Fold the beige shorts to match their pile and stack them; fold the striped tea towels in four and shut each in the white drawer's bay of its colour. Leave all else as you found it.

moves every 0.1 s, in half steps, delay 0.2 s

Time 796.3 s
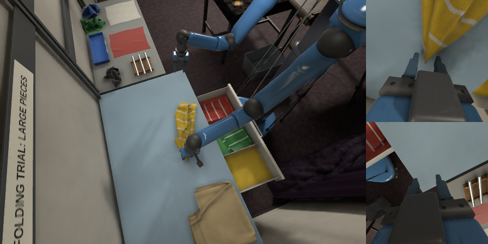C566 R485725441487598486401486494045e566693469 L496747306485599494593516531042e576681346

L499460548498522496500
L498464556499524494500
L499480562499528494500
L498490563499530494500
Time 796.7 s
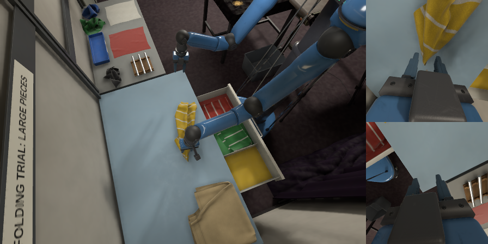C566 R485725441487598486401486494045e566693469 L496739317487599495598514516042e577684351

L499494564499530494500
L497496565497532495500
L497496565497532495500
L496496564497532495500
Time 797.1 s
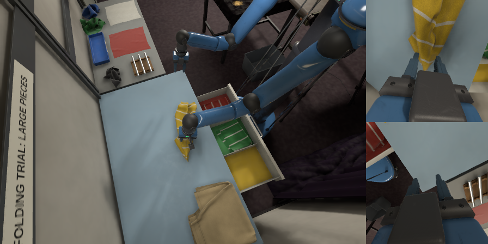C566 R485725441487598486401486494045e566693469 L495738329490599496599510495042e577685355

L495496562497532495500
L495496562497532495500
L495496562497532495500
L495498562497532495500
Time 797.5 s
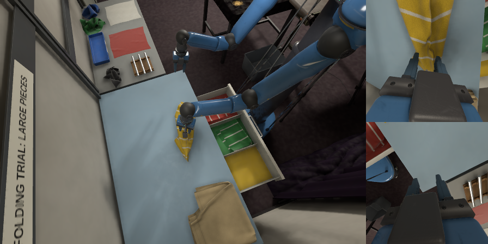C566 R485725441487598486401486494045e566693469 L494737343493600496595506470042e576686361

L496498564497532495500
L496498564497532495500
L495498562498532496500
L495498562500532496500
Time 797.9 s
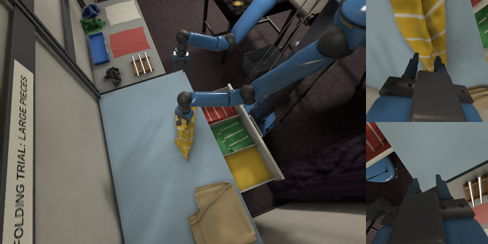C566 R485725441487598486401486494045e566693469 L492737357496600495585501448042e574685367

L497498561500532496500
L497500561500532496500
L495502562500532496500
L495506562500532496500
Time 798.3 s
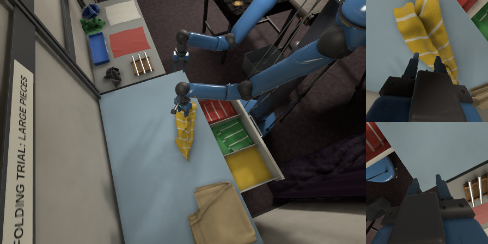C566 R485725441487598486401486494045e566693469 L491737371498600495569497428042e572684373

L496516559500532496500
L496522556500530496500
L496524552500526496500
L496526548501524497500
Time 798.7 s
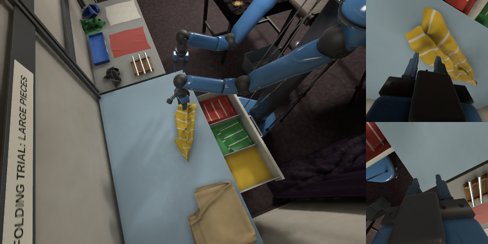C566 R485725441487598486401486494045e566693469 L490739384500600494549495413042e570681379

L498524542501522497500
L499522537501520497500
L498516530500516500500
L499514523500512500500
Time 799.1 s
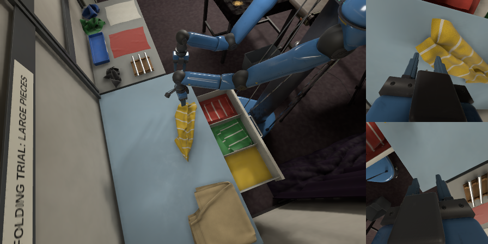C566 R485725441487598486401486494045e566693469 L489745394503600494533493406042e566678384

L499508514500508500500
L498504508
hold
L501500502502500499500
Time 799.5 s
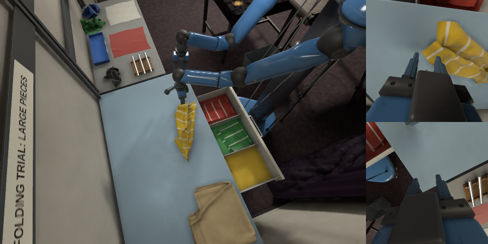C566 R485725441487598486401486494045e566693469 L488748399502600494525493403042e564675387

hold
hold
L502506499
L502512499498502501500
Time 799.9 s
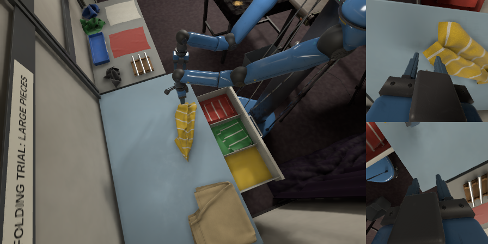C566 R485725441487598486401486494045e566693469 L489748399503600494525494403042e564675387

L502516499
L502518499
L502518499
L500516500
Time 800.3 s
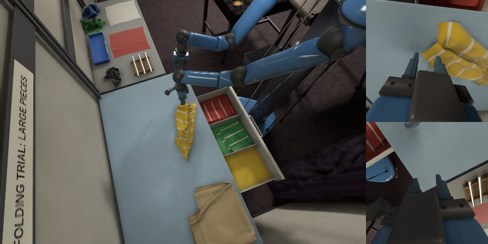C566 R485725441487598486401486494045e566693469 L489751399502600493524493403042e564675387

L500512500
L500508500
hold
hold
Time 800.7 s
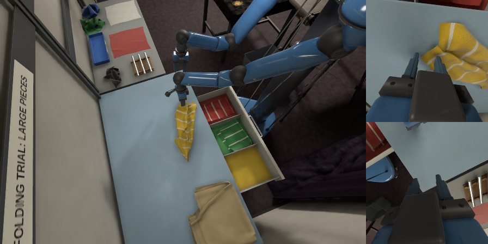C566 R485725441487598486401486494045e566693469 L489754399502600494524493403042e563673388

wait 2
L502502499
L502504499
L500504500
L500502500
L501502502
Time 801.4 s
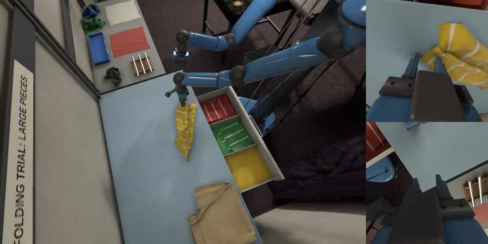C566 R485725441487598486401486494045e566693469 L489755399502600494524493403042e563673388

L501504502
L500502500
L502502499500500500495
hold
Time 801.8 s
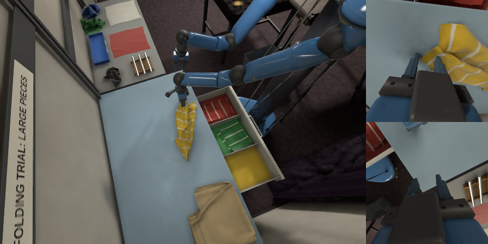C566 R485725441487598486401486494045e566693469 L489756399502600493524493403042e562672388

L500502500
L500504500
hold
hold
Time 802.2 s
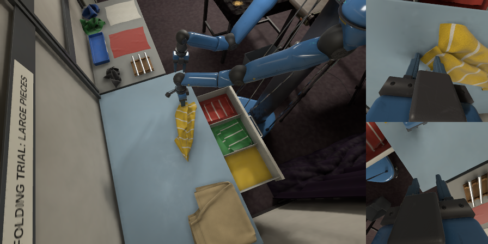C566 R485725441487598486401486494045e566693469 L489756399502600493524493403037e562672388

L500504500500500500493
hold
hold
hold
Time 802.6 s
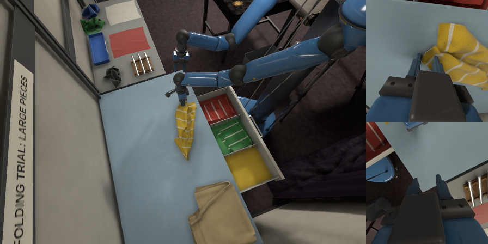C566 R485725441487598486401486494045e566693469 L489756399502600493524493403031e562672388

L500504500500500500496
hold
hold
hold
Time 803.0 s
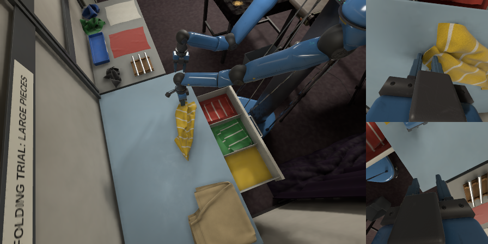C566 R485725441487598486401486494045e566693469 L489756399502600492524492403027e562672388

L501504502502500499494
hold
hold
hold
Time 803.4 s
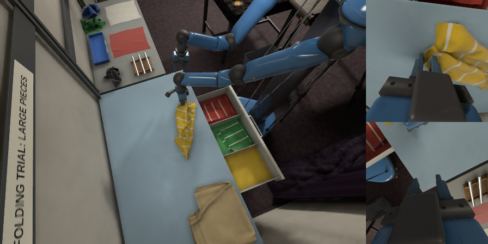C566 R485725441487598486401486494045e566693469 L489756399502600493524492403022e562672388

L502504499502500499495
hold
L503506501
hold
L503506501500500500494
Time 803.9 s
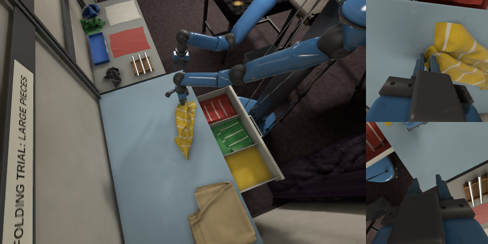C566 R485725441487598486401486494045e566693469 L489756399502600493524493403017e562672388

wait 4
L501504502
hold
hold
hold
